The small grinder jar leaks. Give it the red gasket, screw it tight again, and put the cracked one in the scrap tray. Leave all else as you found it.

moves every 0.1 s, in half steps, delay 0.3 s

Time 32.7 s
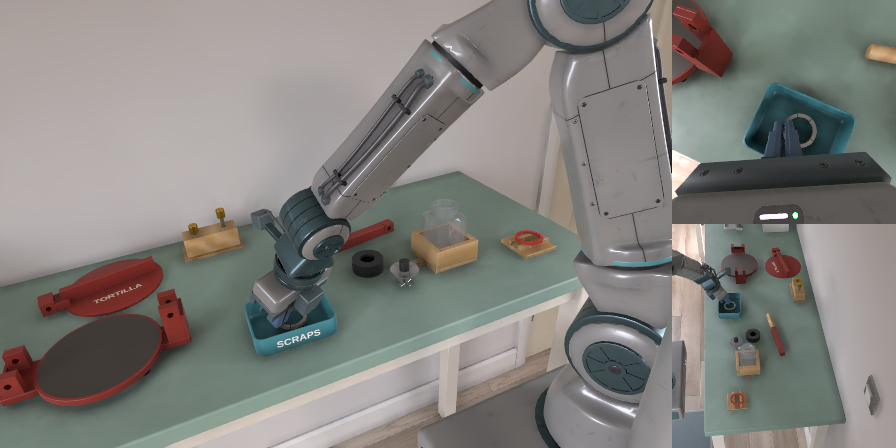C528 R469615383466589531566500575003e555504359

R500500500
hold
hold
hold
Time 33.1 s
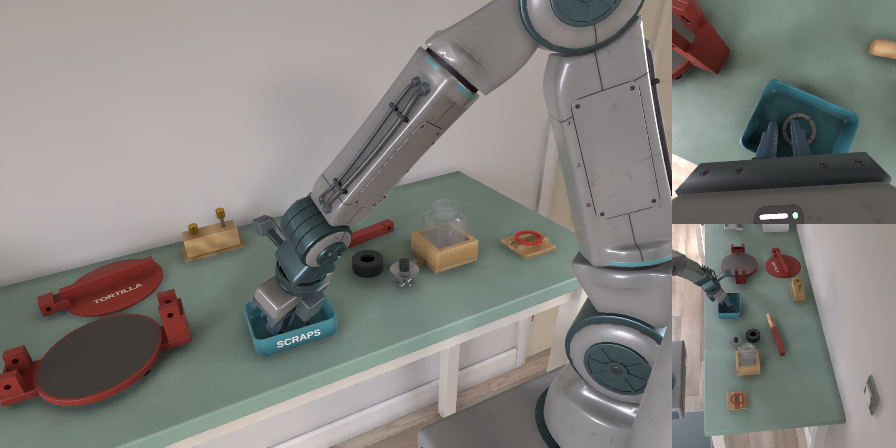C528 R469617384466589531566500575018e553505360

R500476500
R502450504500502500500
R511426515500508500500
R520416532500516500500
R536420555500524500500
R551434574498526500500
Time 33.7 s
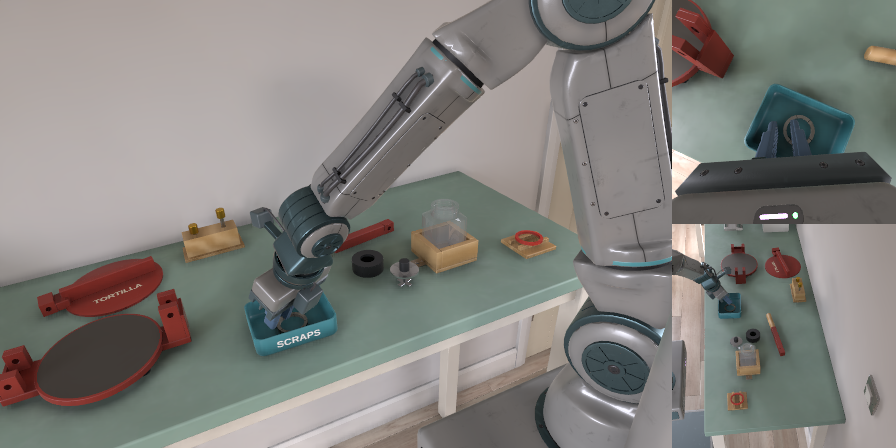C528 R469612384466589531566500575018e556504359

R562450585498528500500
R570460587500528500500
R576468584500528500500
R582472582500526498500
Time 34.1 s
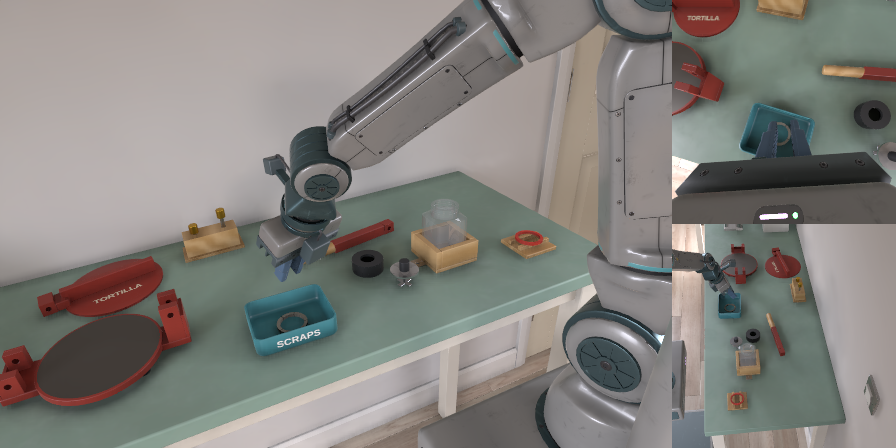C528 R476597394470589535577500564018e567501351

R589478579498526498500
R593482573500528500500
R597486567500528500500
R600488561500528498500
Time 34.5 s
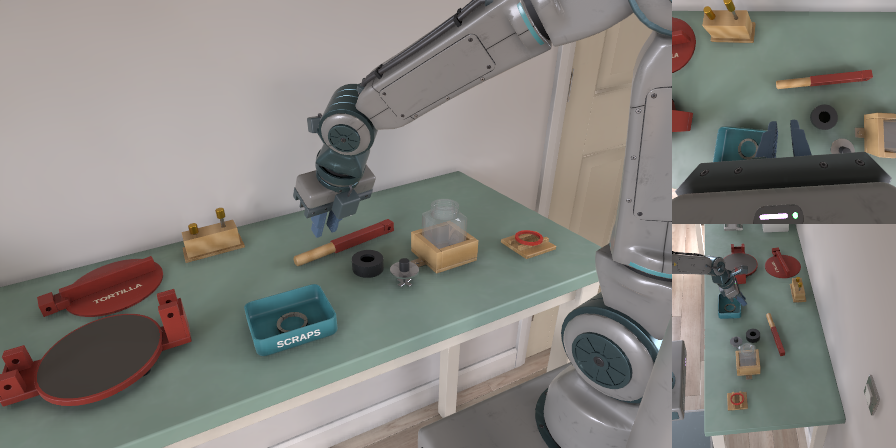C528 R491590411478589539588501548018e572500347

R602492557498528498500
R607496552500528500500
R611498544500526500500
R614500536500526498500
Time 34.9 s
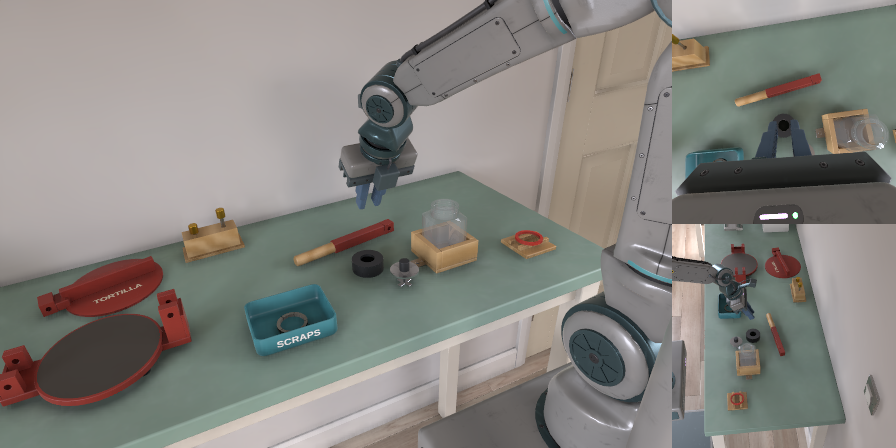C528 R510586425486590542595501530018e576500343

R614504530498528498500
R615508524498528500500e501500484
R615510516500528500500
R616514508500526498500
